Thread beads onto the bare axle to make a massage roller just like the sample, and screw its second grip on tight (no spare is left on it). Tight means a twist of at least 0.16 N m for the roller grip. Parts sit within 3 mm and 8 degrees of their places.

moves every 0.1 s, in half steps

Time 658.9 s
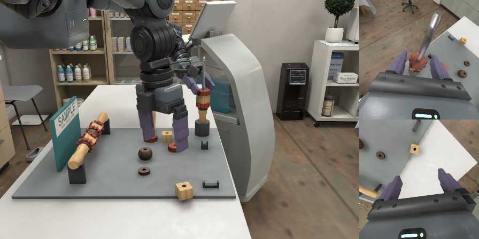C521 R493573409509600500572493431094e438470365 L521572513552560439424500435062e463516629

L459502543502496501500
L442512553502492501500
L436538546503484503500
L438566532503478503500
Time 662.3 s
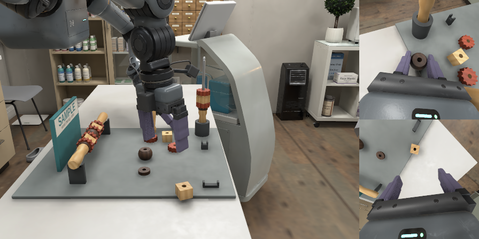C521 R493573409509600500572493431094e438470365 L501610526563565457444500417043e447537629

L500466500
L502440501
L504420500500502500500
L508408497500508500500e515444522
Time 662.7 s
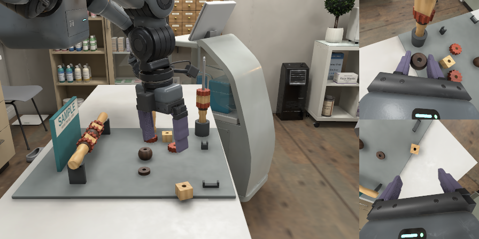C521 R493573409509600500572493431094e438470365 L501595526563564456443500418043e447532632

L511404494500510500500
L514404493500512500500
L515404491499512502500
L516404494501512503500
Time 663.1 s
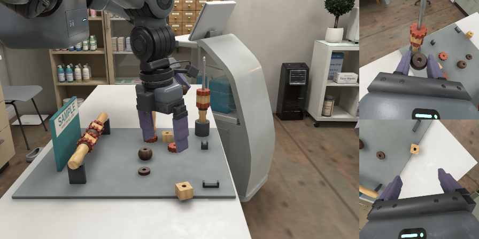C521 R493573409509600500572493431094e438470365 L504574524559564451436499423043e451519636

L516404494502512501500
L516404494502512501500
L514404493502512501500e530436496
L517404492500512500500e523436497
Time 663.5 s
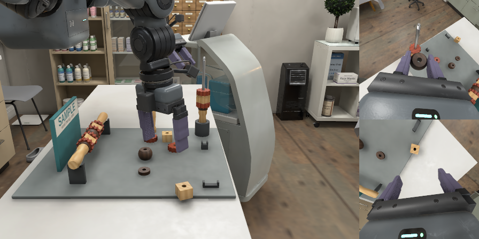C521 R493573409509600500572493431094e438470365 L508552523554564446429500429043e457505636

L521408487499512502500
L535428474499510502500
L552450461500506500500
L555472459
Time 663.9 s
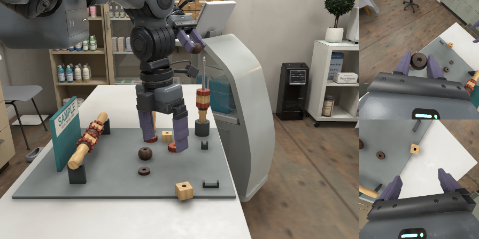C521 R493573409509600500572493431094e438470365 L517538517550565443425500434043e465496631

L547492466
L529508478
L513514490
L503510497
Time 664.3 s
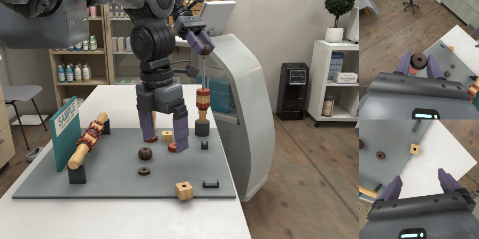C521 R493573409509600500572493431094e438470365 L522539513550565443425500434043e471497625

hold
hold
hold
L500502500500502500500
L500506500
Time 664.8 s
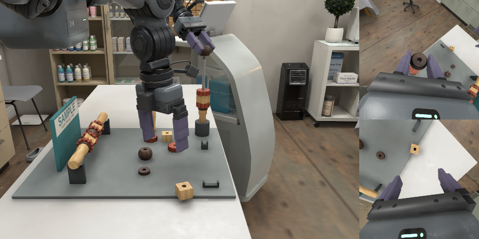C521 R493573409509600500572493431094e438470365 L522540513550565442425500434043e471498625

L500510500
L500510500
L500508500
hold
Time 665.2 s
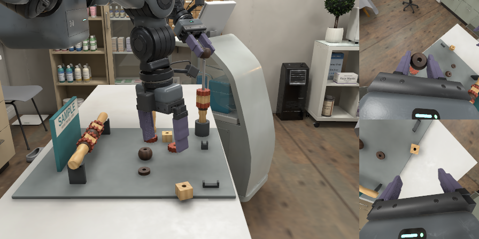C521 R493573409509600500572493431094e438470365 L522542513550565442424500434043e471499626

hold
hold
L500512500
L500526500
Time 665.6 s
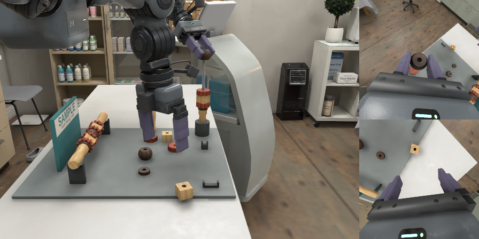C521 R493573409509600500572493431094e438470365 L522544513550565442425500434043e470500626

L500548500
L500566500e492532503
L498574499e491536500
L499572502
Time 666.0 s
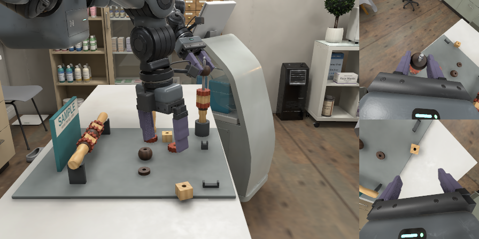C521 R493573409509600500572493431094e438470365 L522558512550565442424500434043e469506626

L499562502
L499550502
L500534500
L500520500500500500516
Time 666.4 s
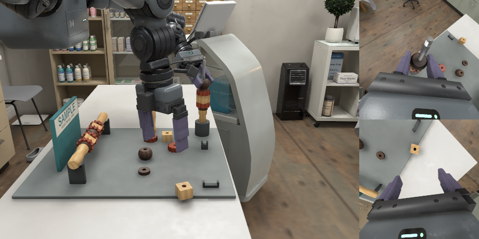C521 R493573409509600500572493431094e438470365 L522568513550565442424500434043e467513626

hold
L500502500
hold
hold
hold
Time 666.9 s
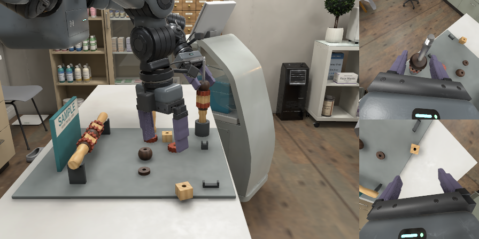C521 R493573409509600500572493431094e438470365 L522569513550565442424500434059e467514626

L490496513
L473494527
L445498535500504500500
L422506534502512501500
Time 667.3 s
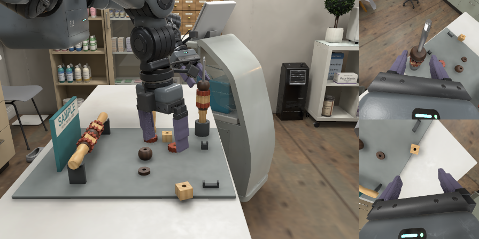C521 R493573409509600500572493431094e438470365 L516568518549565442424500435059e461512631

L410524507502520501500
L408540475502528501500e484516506
L419552451502534501500
L435554439502536501508
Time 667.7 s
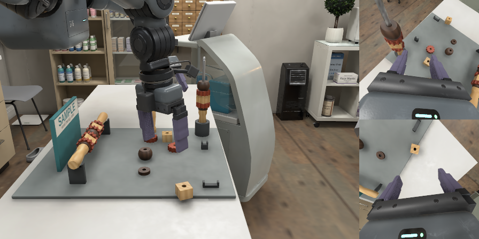C521 R493573409509600500572493431094e438470365 L496576514537566434412501452059e457516634

L458556427501538503500
L484556417499536502500
L512552413500534500500
L525548417500530500500
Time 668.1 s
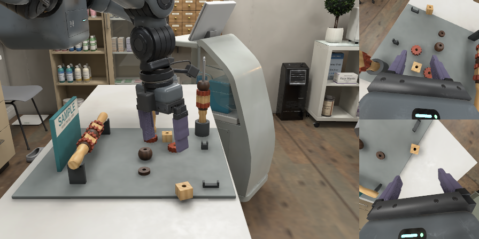C521 R493573409509600500572493431094e438470365 L492588496517567427402500478067e468525620

L527546433498522499500
L519546452500514500500e528520445
L509536474500506500500e516512463
L506524487
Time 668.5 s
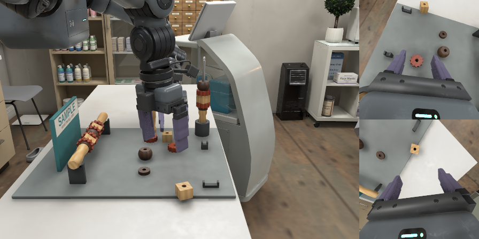C521 R493573409509600500572493431094e438469365 L496597484508566425401500490067e475529607

L501514498
hold
L500500500
hold
hold
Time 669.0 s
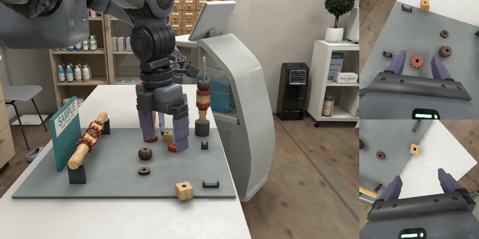C521 R493573409509600500572493431094e438470365 L497599484508566425401500490067e475530606

L501510498
L501524494
L500536489
L500540489
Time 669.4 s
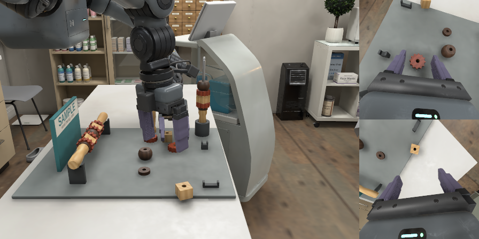C521 R493573409509600500572493431094e438470365 L497605482508566425401500490067e475533604

L501536492
L501526494500500500460
L502516496500500500460
L501508498500500500460
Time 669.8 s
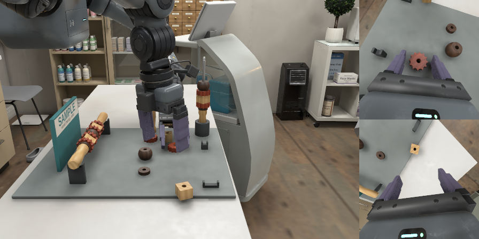C521 R493573409509600500572493431094e438470365 L497610481508566425401500490061e475536602

hold
L500500500500500500460
L500500500500500500490
L500500500500500500490
L500500500500500500490
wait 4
L500484500
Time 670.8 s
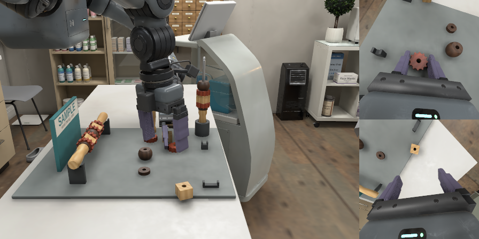C521 R493573409509600500572493431094e438470365 L497610481508566425401500490047e475536601

L500464500
L502438505500496500500
L506416511500490500500
L510406522500484500500
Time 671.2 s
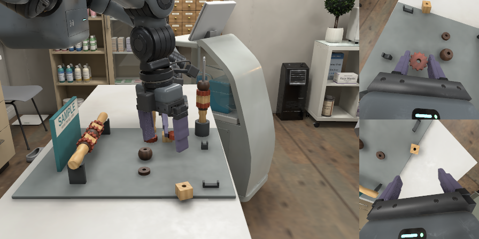C521 R493573409509600500572493431094e438470365 L497597482511566426401500486047e476531606

L515404531500478500500
L517406536500476500500
L518406538502474501500e499448537
L518408538501472503500e502444531
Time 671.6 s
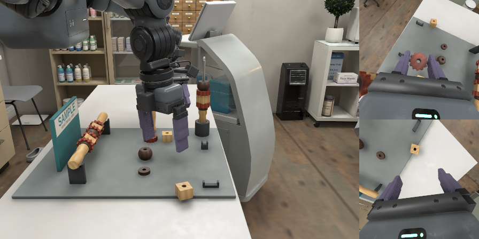C521 R493573409509600500572494431094e438470365 L501576490524566429405500468047e475521614

L518408538500472500500e501444529
L518406538500474500500
L517406540500474500500
L517408540500472500500
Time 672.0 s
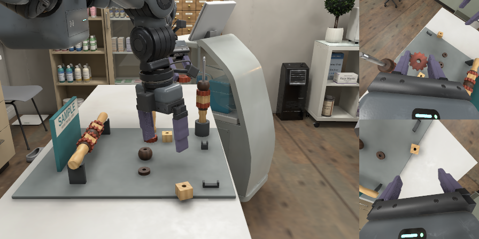C521 R493573409509600500572493431094e438470365 L505555499538566435414500449047e474508620

L522410540500472500500
L541426542502478501500
L560446543502484501500
L565472537
